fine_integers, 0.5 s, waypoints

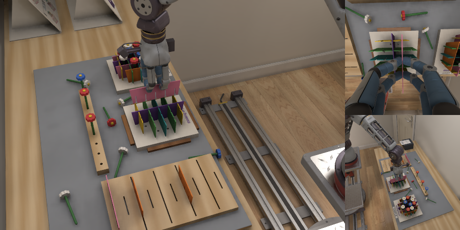R 658 -423 131, 0 0 -100, 0 -100 0, 0, tips 18 -6 146, 18 7 146, -18 6 146, -18 -7 146. Base. Camera 862 333 777, -23 -68 -70, -95 32 0
65776,-42326,13140,31394,-52,77,0,1841,-614,14611,1842,671,14583,-1842,626,14602,-1842,-651,14592,0,0,0

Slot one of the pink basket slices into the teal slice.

65776,-42326,10640,31417,48,98,0,1840,387,14126,1842,-819,13838,-1842,-849,13836,-1842,868,13839,-5,-63,2
